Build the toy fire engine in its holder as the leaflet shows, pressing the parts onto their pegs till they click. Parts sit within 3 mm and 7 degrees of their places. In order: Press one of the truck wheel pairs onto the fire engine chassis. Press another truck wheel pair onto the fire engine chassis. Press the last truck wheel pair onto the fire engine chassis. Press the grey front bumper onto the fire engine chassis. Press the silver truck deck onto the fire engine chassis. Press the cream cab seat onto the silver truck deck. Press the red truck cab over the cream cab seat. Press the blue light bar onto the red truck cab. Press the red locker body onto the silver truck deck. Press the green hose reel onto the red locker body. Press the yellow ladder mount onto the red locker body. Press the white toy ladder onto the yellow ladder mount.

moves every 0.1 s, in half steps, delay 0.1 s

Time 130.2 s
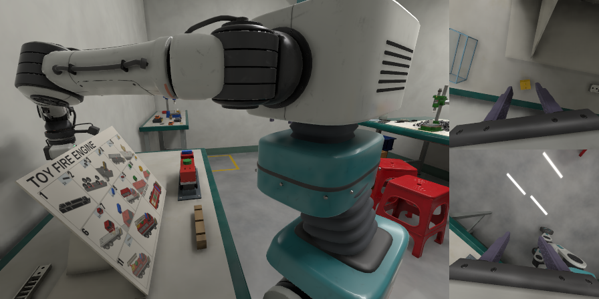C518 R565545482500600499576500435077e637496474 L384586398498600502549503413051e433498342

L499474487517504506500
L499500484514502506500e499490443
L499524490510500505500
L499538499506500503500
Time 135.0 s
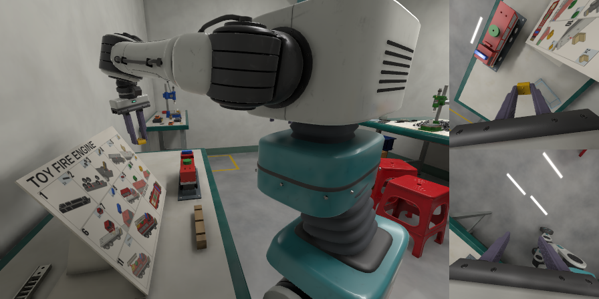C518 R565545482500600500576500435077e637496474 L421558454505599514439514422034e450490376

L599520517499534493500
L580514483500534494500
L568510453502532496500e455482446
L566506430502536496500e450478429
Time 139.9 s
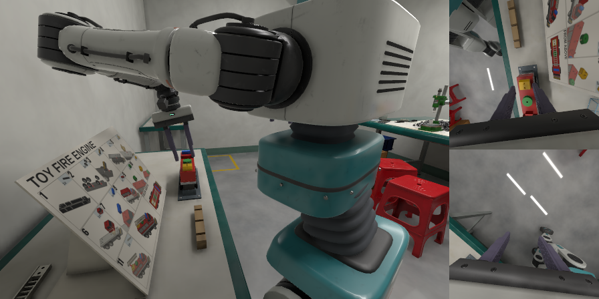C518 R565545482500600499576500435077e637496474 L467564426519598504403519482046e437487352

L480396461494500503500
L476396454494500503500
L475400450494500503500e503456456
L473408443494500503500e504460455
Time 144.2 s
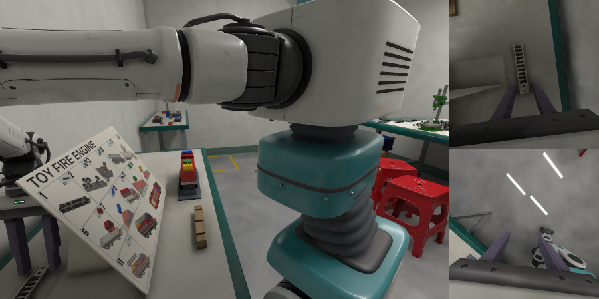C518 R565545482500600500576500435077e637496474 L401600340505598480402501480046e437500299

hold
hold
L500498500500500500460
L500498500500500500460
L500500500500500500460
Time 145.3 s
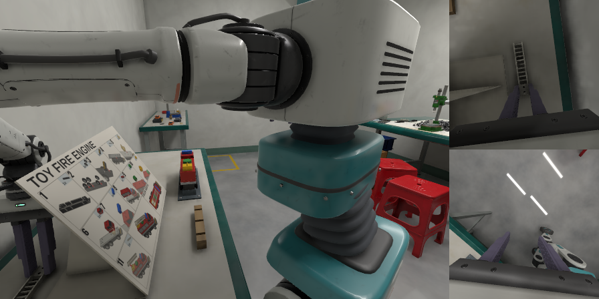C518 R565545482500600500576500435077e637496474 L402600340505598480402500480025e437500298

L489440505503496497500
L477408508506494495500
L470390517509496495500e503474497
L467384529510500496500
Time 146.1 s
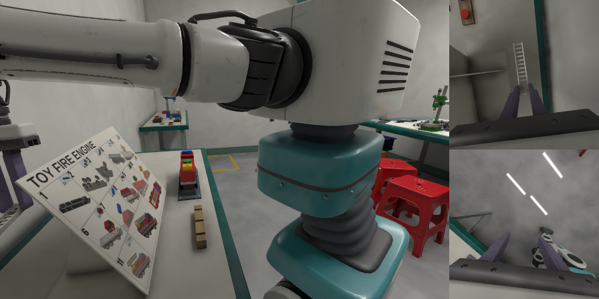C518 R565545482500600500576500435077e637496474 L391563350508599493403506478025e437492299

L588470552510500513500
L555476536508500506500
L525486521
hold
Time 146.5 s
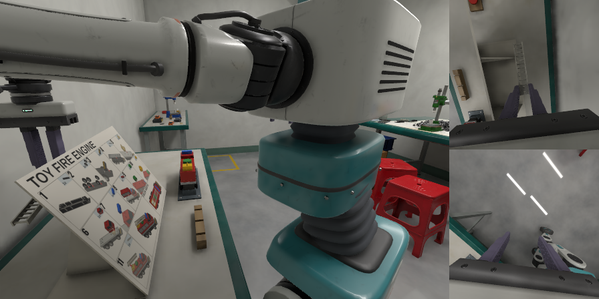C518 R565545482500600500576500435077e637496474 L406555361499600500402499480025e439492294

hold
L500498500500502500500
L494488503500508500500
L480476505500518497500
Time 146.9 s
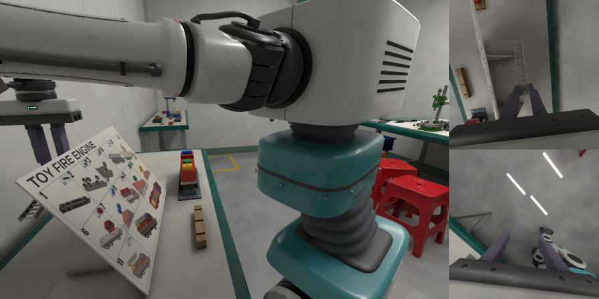C518 R565545482500600500576500435077e637496474 L407553362500600500402500481025e439492294

L450460503499528493500e488476536
L421448500499536490500e483466557
L428440505500542492500e485468560
L513426526500554500500e498470527
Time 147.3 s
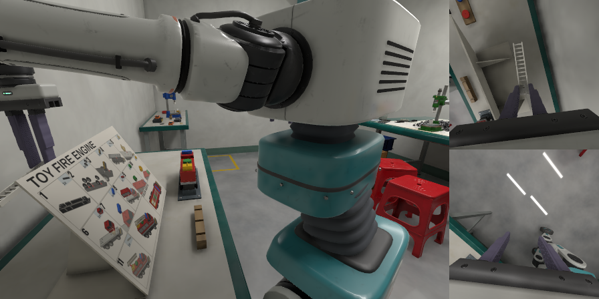C518 R565545482500600500576500435077e637496474 L397545362505600500400505500025e436487302

L593410547500566508500
L620412555497572511500
L614430557497574508500
L600456565496574507500
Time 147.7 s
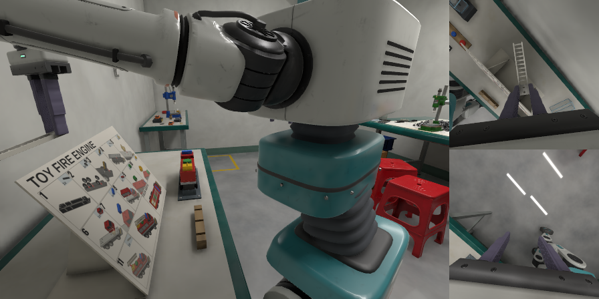C518 R565545482500600500576500435077e637496474 L410527371500600497411502546025e436481306

L593476572496574504500
L588492579497572503500e500470558
L582500582498572504500e502470561
L578502580498572504500
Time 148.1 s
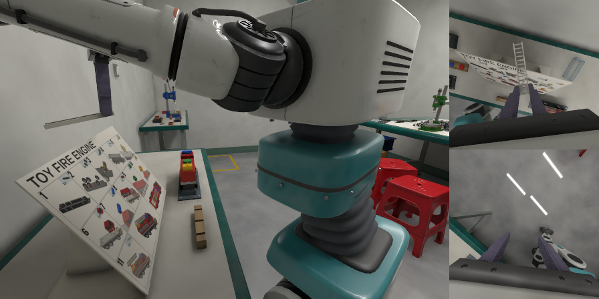C518 R565545482500600500576500435077e637496474 L430521387493600496450500586025e436474317

L575502580500572503500
L574500582501572504500
L571504579501572504500
L566516573503572503500e512494560
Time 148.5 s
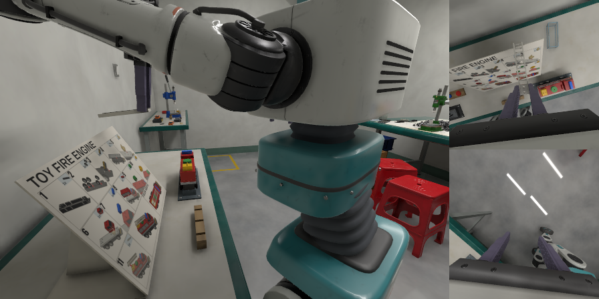C518 R565545482500600500576500435077e637496474 L447521405488599500504500600025e437470334

L557534564503572503500
L545558551503572503500
L534578539504572502500
L527594532506572503500
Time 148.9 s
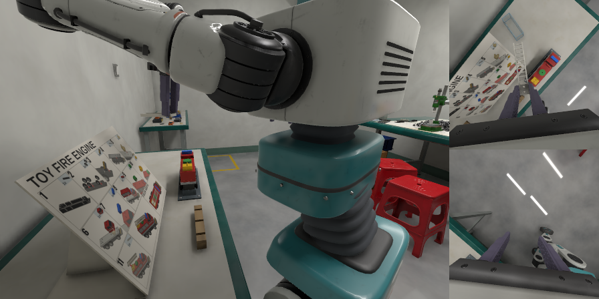C518 R565545482500600500576500435077e637496474 L460529419488599508556500583025e439472345

L525600526506570503500
L522600523504566502500e490548507
L521596522504560502500
L517586515504546502500
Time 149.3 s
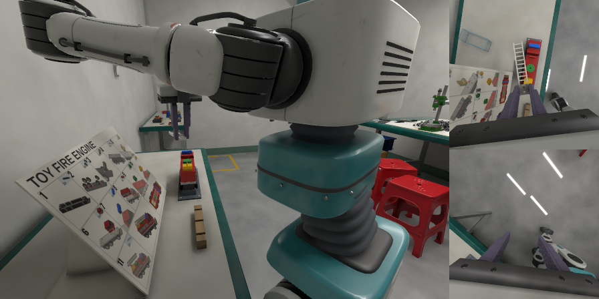C518 R565545482500600500576500435077e637496474 L466553426494598517593500537025e436486348

L511570509503528500500
L504546504500514500500
L501528501500504500500
L500512500
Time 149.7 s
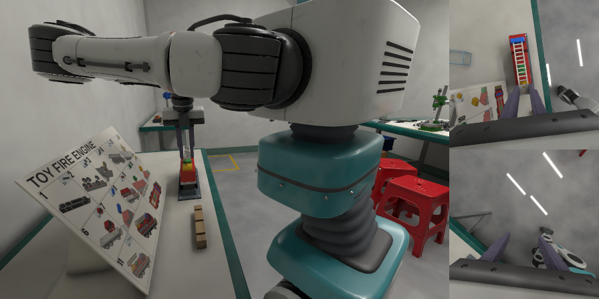C518 R565545482500600500576500435077e637496474 L468567428497598519598500518025e435492350

hold
hold
hold
hold
hold
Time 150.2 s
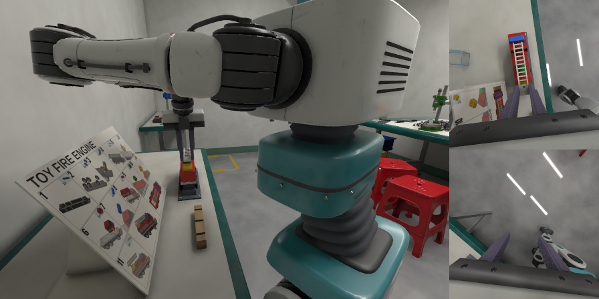C518 R565545482500600500576500435077e637496474 L468567428497598519598499519025e435492349

hold
L499504501
L499510501
L499516501501500501500
L499516501
L500516500
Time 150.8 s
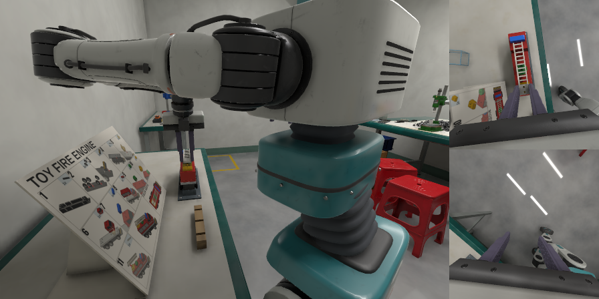C518 R565545482500600500576500435077e637496474 L468569428496598520598500519025e435493350

L500518500
L500524500
L500528500
L499530501
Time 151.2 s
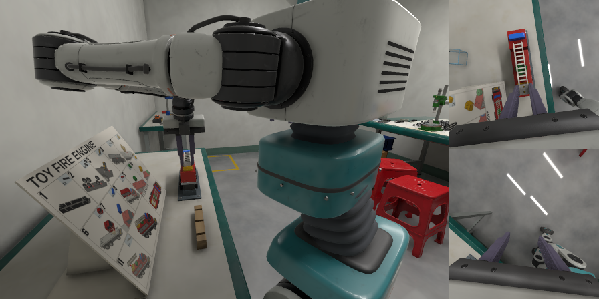C518 R565545482500600500576500435077e637496474 L468572428496598520598500519025e435494350

L499536501
hold
hold
L499524501
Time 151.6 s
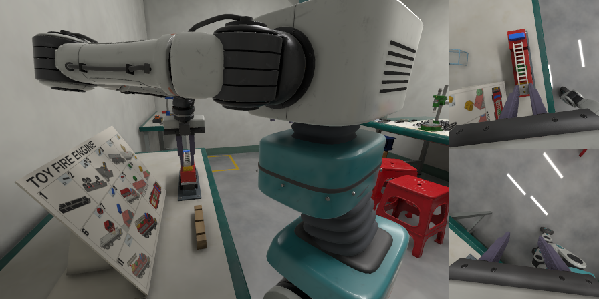C518 R565545482500600500576500435077e637496474 L468572428495598521598501519025e435494350

L499514501
L499512501
hold
hold
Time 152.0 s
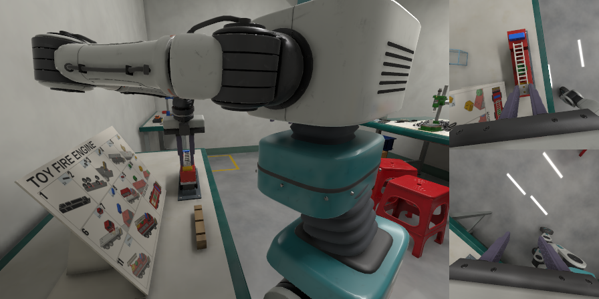C518 R565545482500600500576500435077e637496474 L468572428496598520598500519025e435494349

hold
L500506500497500500540
L500502500497500500540
L500500500499500499540
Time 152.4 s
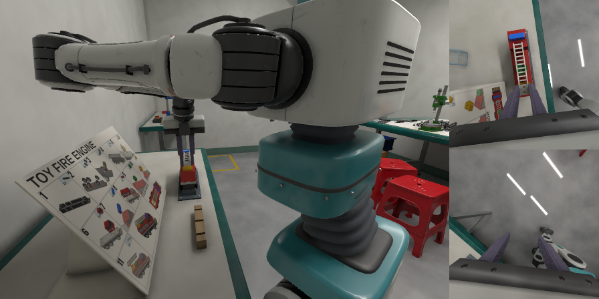C518 R565545482500600500576500435077e637496474 L468572428496598520598500519025e435494350

L500500500499500499540
L500500500497500500540
L500500500499500501540
L500492500500500500537
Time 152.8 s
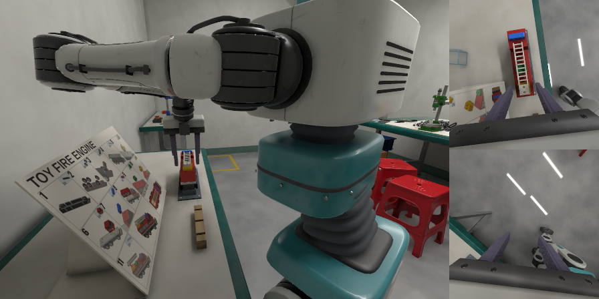C518 R565545482500600500576500435077e637496474 L468572428496598519598501519065e435494350

L500482497
R500500500 L499464493500498500500
L496452484500496500500e498470483
L486450464496492498500
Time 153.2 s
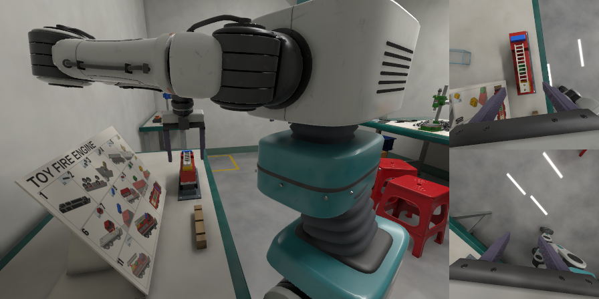C518 R565545482500600500576500435077e637496474 L468566427496598520598500520100e435492349

L472456444493484498500
L458470427492476497500
L448484412489472497500
L445490404489470497500
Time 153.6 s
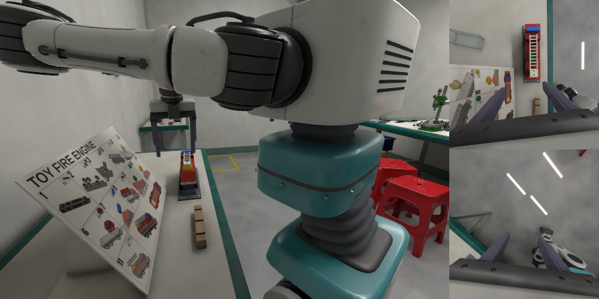C518 R565545482500600499576500435077e637496474 L461558413495599514594500533100e433487338

L444490402490468495500
L444492402489468494500
L445492404487470493500e510506414
L449492411489472494500e514506421
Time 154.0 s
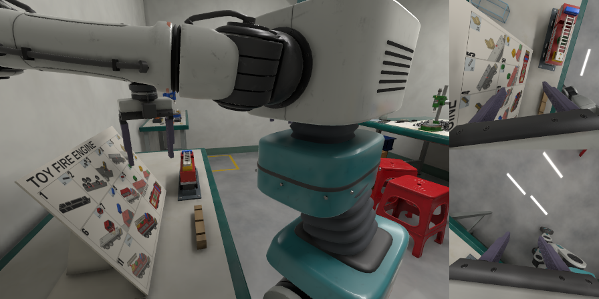C518 R565545482500600499576500435077e637496474 L447555389498600504582499557100e433489312

L456492421490474495500e515510434
L468496442493480496500e513508455
L478498465494488497500
L489500483
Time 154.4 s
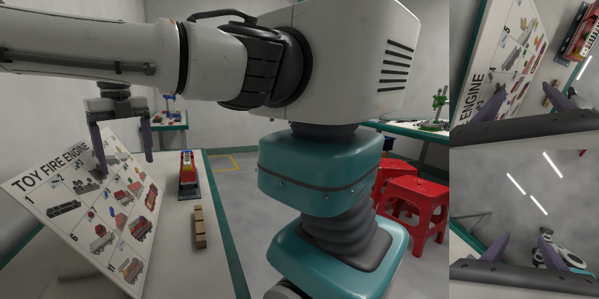C518 R565545482500600499576500435077e637496474 L440554376501600500573499568100e436491302

hold
hold
hold
L507498502
L517492503
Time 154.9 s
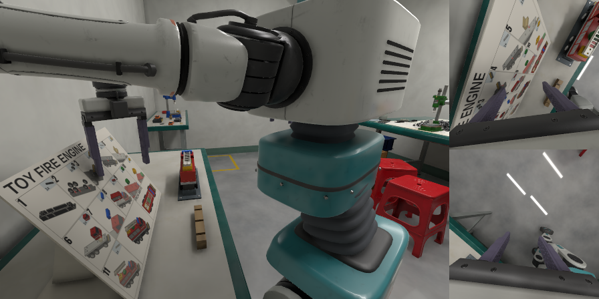C518 R565545482500600500576500435077e637496474 L439554375501600499572500569100e436491301

L531484507
L544478508
L549476509
L546476509
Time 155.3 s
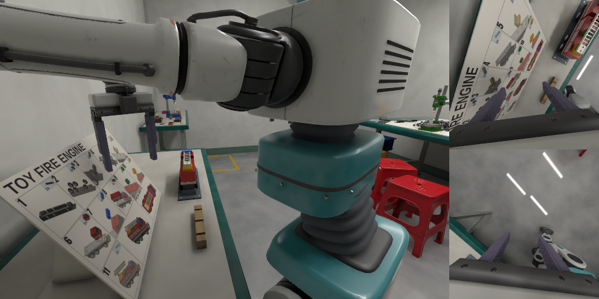C518 R565545482500600500576500435077e637496474 L445551376501600499572500569100e436490303

L537482507
L523490504
L510496502
L501498501
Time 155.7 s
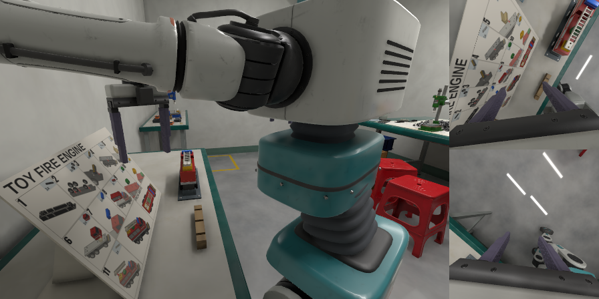C518 R565545482500600500576500435077e637496474 L453547378500600499572500569100e435488306

hold
L500500500
hold
hold
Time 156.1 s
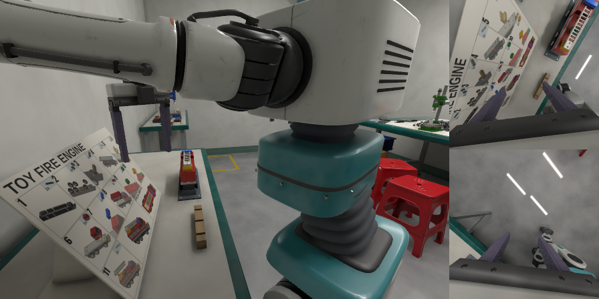C518 R565545482500600500576500435077e637496474 L454547378501600499572500569100e435488306

hold
hold
hold
hold
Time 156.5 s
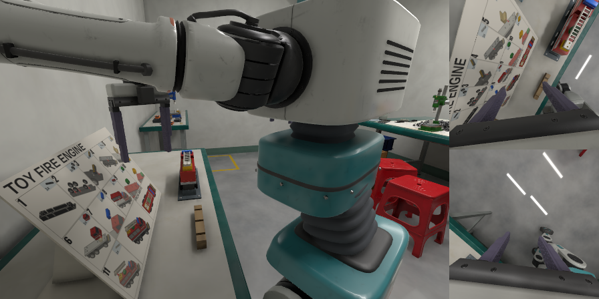C518 R565545482500600500576500435077e637496474 L454547378501600499572500569100e435488306

done
